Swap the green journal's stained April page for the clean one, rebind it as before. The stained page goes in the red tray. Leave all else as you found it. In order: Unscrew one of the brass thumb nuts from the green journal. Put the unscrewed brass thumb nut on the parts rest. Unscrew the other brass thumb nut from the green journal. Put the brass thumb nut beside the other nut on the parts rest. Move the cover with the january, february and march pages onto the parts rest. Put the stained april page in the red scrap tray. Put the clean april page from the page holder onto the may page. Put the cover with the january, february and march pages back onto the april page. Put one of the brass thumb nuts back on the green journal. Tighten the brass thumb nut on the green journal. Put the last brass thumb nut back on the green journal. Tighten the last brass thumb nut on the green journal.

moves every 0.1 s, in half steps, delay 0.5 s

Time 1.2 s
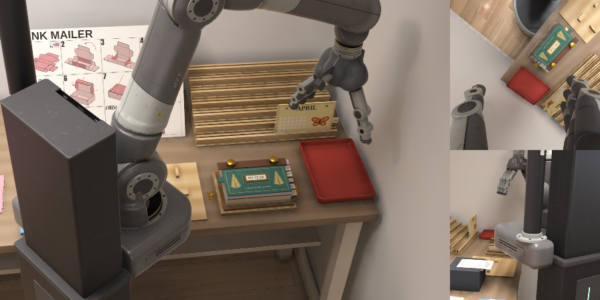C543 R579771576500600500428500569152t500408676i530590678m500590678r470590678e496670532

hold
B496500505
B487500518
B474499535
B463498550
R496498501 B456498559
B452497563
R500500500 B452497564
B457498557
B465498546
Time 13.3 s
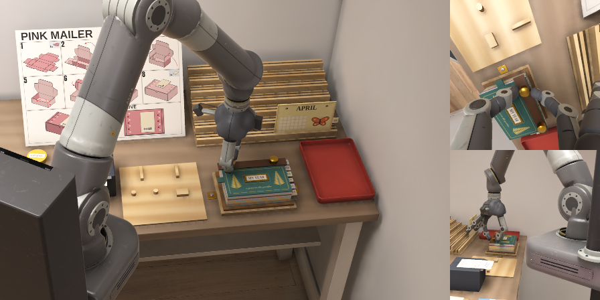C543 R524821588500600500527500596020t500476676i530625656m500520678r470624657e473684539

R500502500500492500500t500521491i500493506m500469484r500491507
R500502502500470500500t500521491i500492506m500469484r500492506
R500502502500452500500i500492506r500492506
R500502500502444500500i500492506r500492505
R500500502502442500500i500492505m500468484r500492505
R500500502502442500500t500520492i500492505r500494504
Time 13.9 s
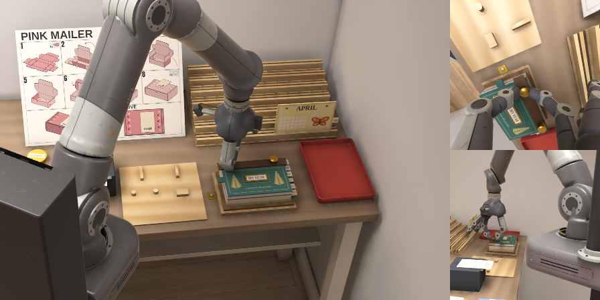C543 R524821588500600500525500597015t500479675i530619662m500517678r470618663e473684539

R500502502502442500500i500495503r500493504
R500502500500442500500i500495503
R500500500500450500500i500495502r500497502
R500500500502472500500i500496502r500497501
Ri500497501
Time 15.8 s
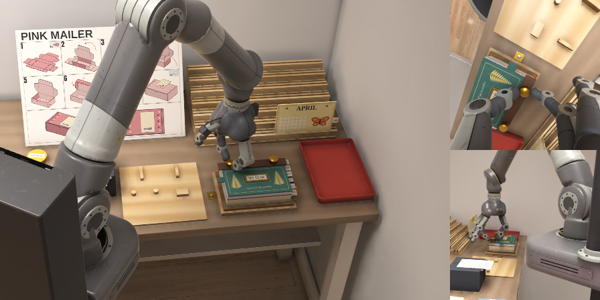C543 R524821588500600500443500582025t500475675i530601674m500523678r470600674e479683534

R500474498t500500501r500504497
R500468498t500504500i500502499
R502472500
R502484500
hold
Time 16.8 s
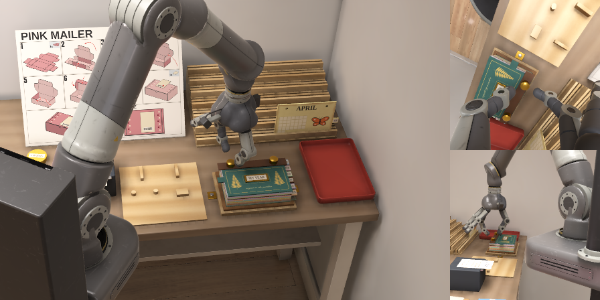C543 R524814588500600500443500582033t500470676i530625657m500527678r470625657e476680531

Rt500452503i500476516m500551502r500472518
Rt500450497i500474515m500550497r500473516
Rt500463494i500480511m500534495r500481510
Rt500480495m500517496
Rt500490496i500495502m500506498
Rt500495498
R500500500500508500500t500503499i500494500m500495500r500494500
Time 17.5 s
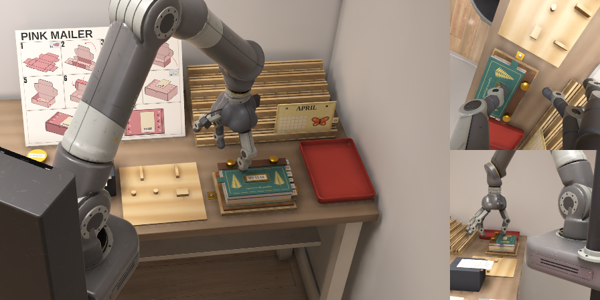C543 R524814588500600500443500582106t500436682i530606670m500566683r470604671e477681531

R500500500500536500500t500510499i500488500m500488500r500488500
R500500500500560500500t500511500i500488500m500489500r500489500
R500500500500568500500t500510499i500489499m500490499r500490499
R500500500500570500500t500508499i500489499m500490499r500490499
R500500500500570500500t500507500i500489500m500489500r500489500
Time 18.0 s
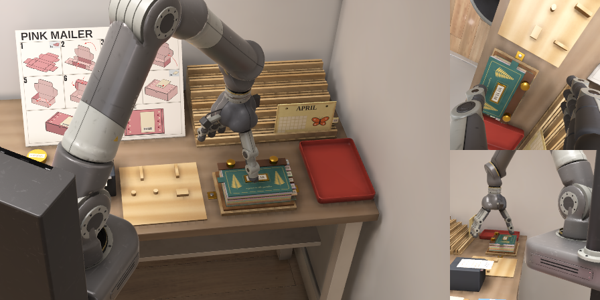C543 R524814588500600500444500583152t500408676i530590678m500590678r470590678e476681531

R500500500500568500500t500506500i500488500m500488500r500488500
R500498500500568500500t500507500i500487500m500488500r500488500
R500498500500568500500t500507500i500488500m500488500r500488500
R500500500500568500500t500508499i500488500m500488500r500488500
R500500500500570500500t500509499i500487500m500488500r500488500e478504517
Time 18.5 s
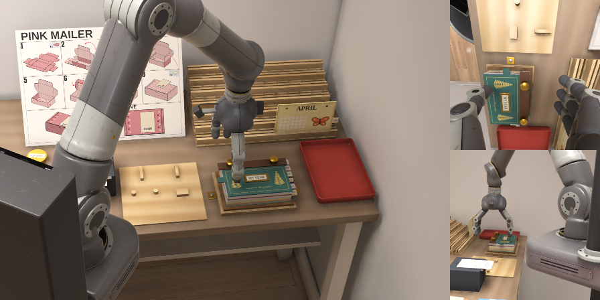C543 R524815588500600500499500600125t500423676i530571678m500572678r470572678e473681534

R500500500500570500500t500510499i500488500m500488500r500488500
R498500500500568500500t500510500i500488500m500488500r500488500
R500500500500568500500t500511500i500488500m500488500r500488500
R500500500500568500500t500511500i500488500m500488500r500488500
R500500500500568500500t500511500i500488500m500488500r500488500
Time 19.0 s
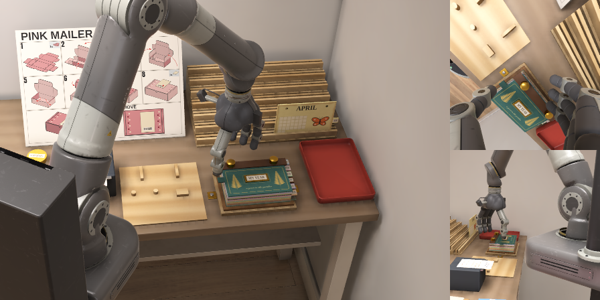C543 R524814588500600500562500579098t500433676i530553678m500554678r470554678e468681538

R500500500500570500500t500512500i500488500m500488500r500488500
R500500500500570500500t500512500i500495500m500489500r500489500
R500500500498568500500t500512500i500495500m500495500r500495500
R498500500498568500500t500512500i500497500m500496500r500496500
R500500502500570500500t500512500
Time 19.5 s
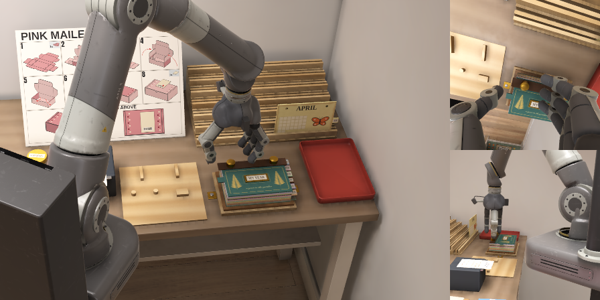C543 R524814588500600500597500523066t500447676i530535678m500537678r470537678e464683542

R500500500500568500500t500512500
R500500498500568500500t500503499i500497499m500497499r500497499
R500500500500570500500t500501500i500499500m500499500r500499500
R500502500500570498500t500502500
R500508500500568498500t500508498i500497499m500497499r500497499
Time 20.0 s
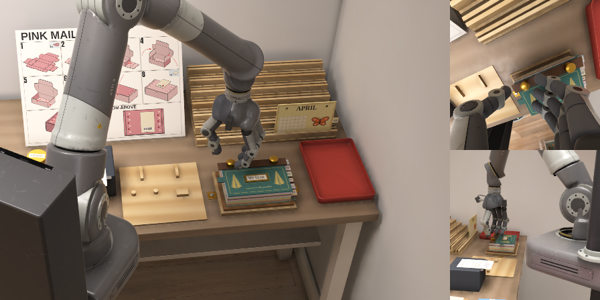C543 R524814588500600500590500457038t500463676i530525678m500525678r470525678e458685546

R500514500500568500500t500500501i500501500m500501500r500501500
R500520500500568500500t500501500i500499500m500500499r500500499
R500522500500568500500i500502501m500502501r500502501
R500518500500570500500
R500514500500560500500
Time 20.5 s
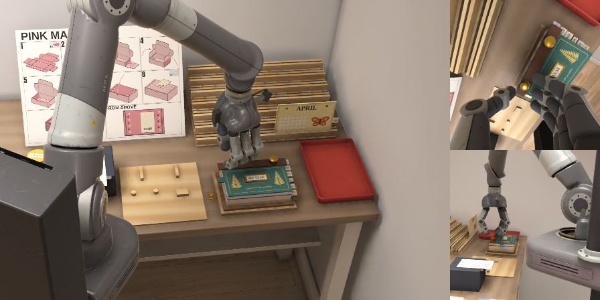C543 R524815588500600500544500410029t500471676i530524678m500523678r470523678e453688552

R500508500500532500500
hold
R500500500500500500500
hold
Rt500504501i500495500m500494500r500494500
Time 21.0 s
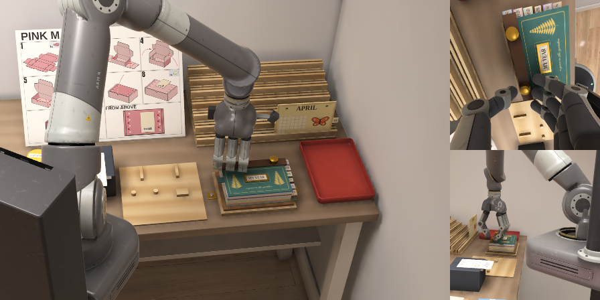C543 R524820588500600500479500402028t500473675i530524678m500524678r470524678e448695560

hold
Rt500504500i500495500m500494500r500494500
Rt500506500i500496500m500499500r500496500
Rt500502499i500499500m500498499r500499500
Rt500504498i500499499m500496498r500498499
Rt500506497i500498499m500494498r500497498
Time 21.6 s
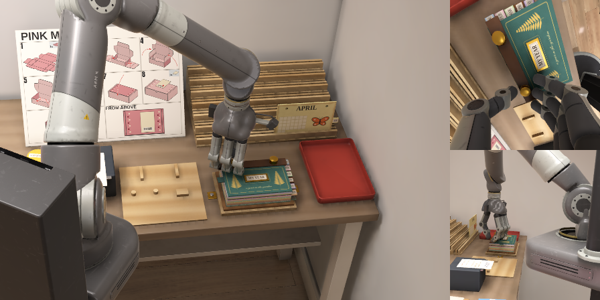C543 R524820588500600500471500404024t500474676i530522678m500522678r470522678e447696561

Rt500507497
R500500500500486500500t500507498i500497499m500493498r500497499
R500500500500440500500
R500500498500400500500
R500498498500386500500m500492498
R500500500500384500500
R500500500500384500500i500499500
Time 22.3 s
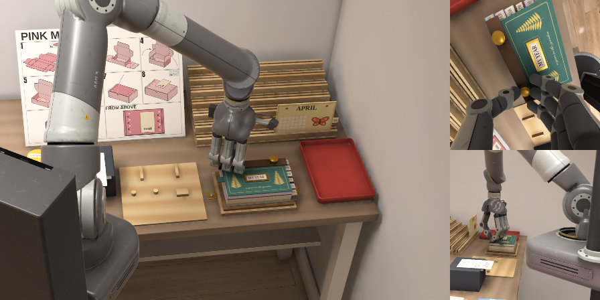C543 R524820588500600500472500404017t500480675i530517677m500520678r470515677e448695560

R500500500500384500500
R500500500500384500500
R500500500500384502500r500499500
R502500500500384502500
R502500500500384500500
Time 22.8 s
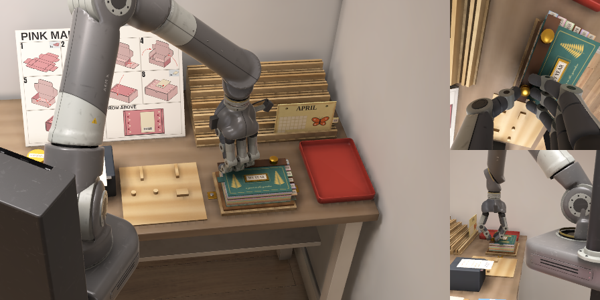C543 R524820588500600500563500423016t500480675i530515677m500520679r470514676e458688551

R500500500500386500500
R500500500500390500500
R500502500500390502500
R500502500500390502500
R502500500502390500500e522498483
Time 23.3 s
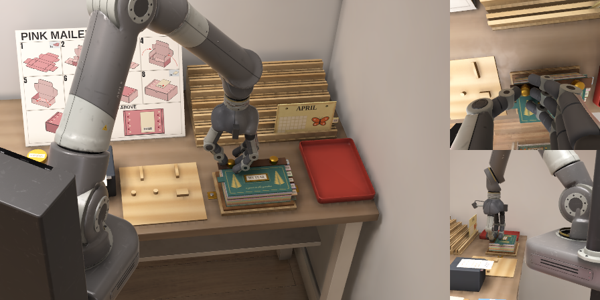C543 R524820588500600500597500524016t500480675i530514677m500520679r470513676e467684543

R500500500502388500500
R500502500500388500500
R500502500500390500500
R500500500500390500500
R500500500500390500500
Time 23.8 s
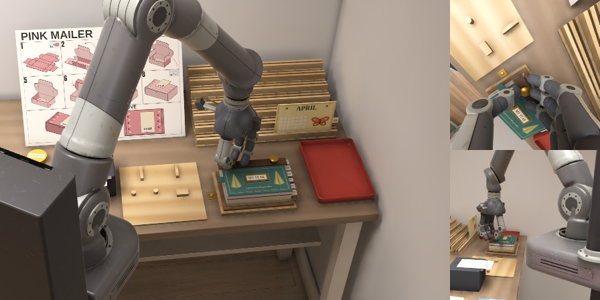C543 R524820588500600500525500597016t500480675i530514677m500520679r470513676e475683536

R500502500500390500500
R500502500500388500500
R500502502500388500500
R500502500500390500500
R500502500500416500500
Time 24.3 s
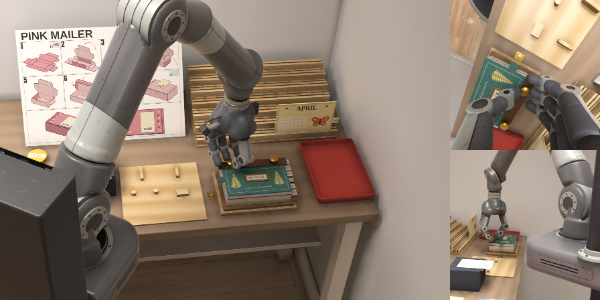C543 R524820588500600500427500569016t500480675i530514677m500520679r470513676e482683531

R500502500500462500500
hold
R498502500500500500500
hold
R500502500500504502500t500503499m500496499
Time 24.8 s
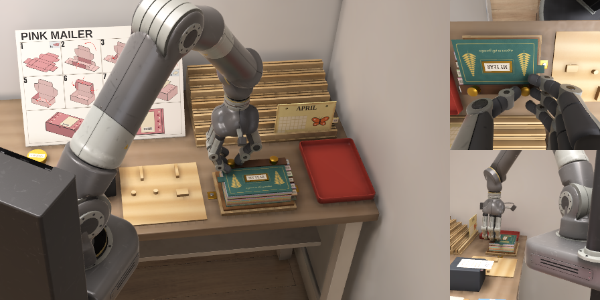C543 R524820588500600500404500471016t500480675i530514677m500520679r470513676e488684525

R500502500500510502500t500501500m500500501
R500502500500518500500t500498500i500502500m500502500r500502500
R498502500500524500500t500497500i500503500m500503500r500503500
R498502500500546500500t500496500i500505500m500504499r500505500
R500500500500578500500t500496500m500504500
R500500500500600500500i500503500m500504500r500503500
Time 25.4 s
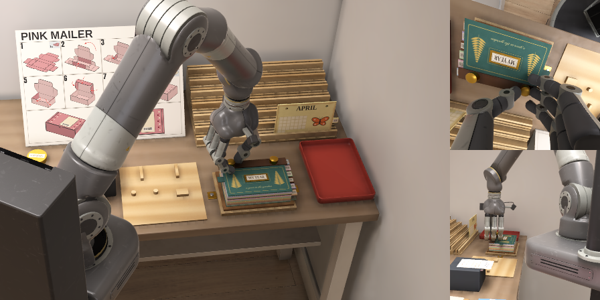C543 R524820588500600500407500464017t500480675i530514677m500520679r470513676e489684525

R500500500500608500500t500499500m500503500
R500500500500608500500m500503500
R500500500500608500500
R500500500500608500500
R500500500500610500500i500503501m500499500r500504501
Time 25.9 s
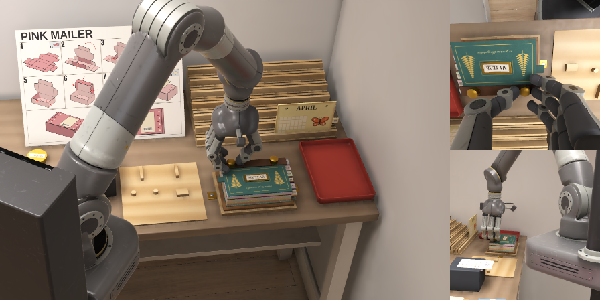C543 R524820588500600500401500512025t500476675i530519677m500524678r470517676e485683528

R500500500500612500500t500499500i500504501m500498500r500505501e469502528
R500500500500612500500r500505501
R500498502500612500500
R500500500500614500500i500502501m500499500r500502501
R500500500500614500500
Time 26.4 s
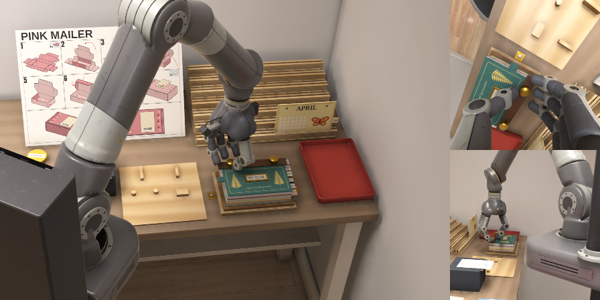C543 R524820588500600500460500592028t500475675i530520677m500527678r470518676e478683533

R500500500500612500500
R500500500500612500500
R500500500500612500500
R500500500500612500500
R500500500500612500500
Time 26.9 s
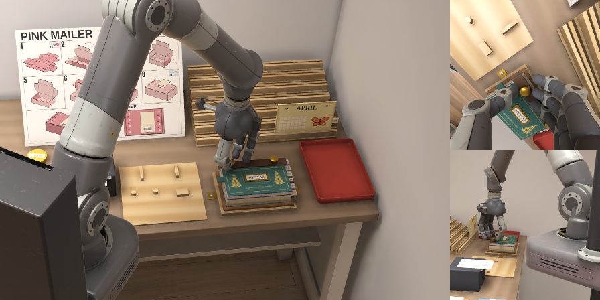C543 R524820588500600500564500577027t500474675i530524678m500525678r470524678e470684540

R500500500500612500500
R500500500500612500500
R498502500500612500500
R500500500500612500500
R500500500500612500500e456530539
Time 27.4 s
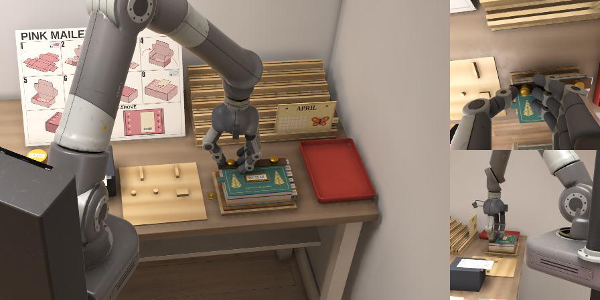C543 R524820588500600500598500480027t500474675i530524678m500525678r470524678e462686547

R500500500500614500500
R500500500498598500500
R500500500498554500500
R500502500500516500500
R500500498
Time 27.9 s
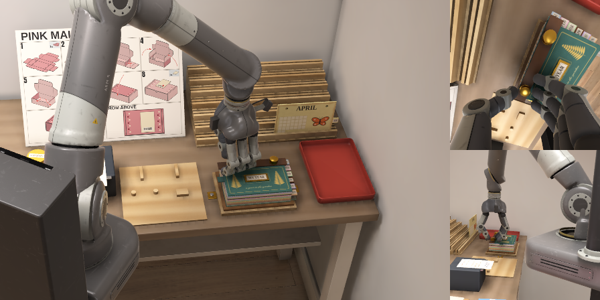C543 R524820588500600500527500404027t500474675i530524678m500525678r470524678e452692556

hold
R500500500
Ri500498500m500498500r500498500
Rt500504501i500494500m500494500r500495500
Rr500495500
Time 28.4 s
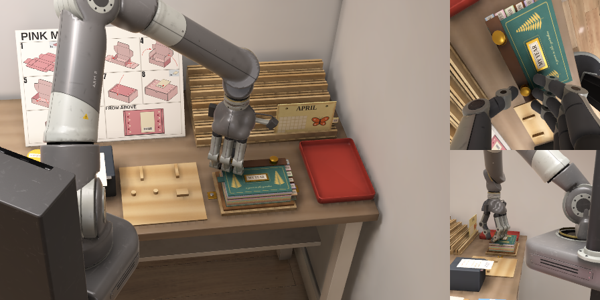C543 R524820588500600500470500405027t500474675i530524678m500525678r470524678e447696561

Ri500494500m500494500r500495500
Rt500502500i500499500m500499500r500499500
Rt500503499i500499499m500498499r500499499
Rt500506497i500498499m500496498r500498499
Rt500508497i500496499m500495498r500497499
R500500500500498500500i500497499m500495498r500497499
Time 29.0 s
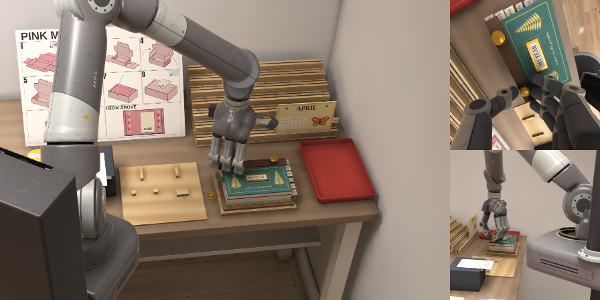C543 R524820588500600500471500404020t500477676i530519678m500520679r470520678e447696561

R500500500500464500500t500507498i500497499m500494498r500497499
R500500498500416500500m500493498
R500500498500392500500
R500500498500386500500r500499500
R500500498500384500500
R500500500500382500500i500499500
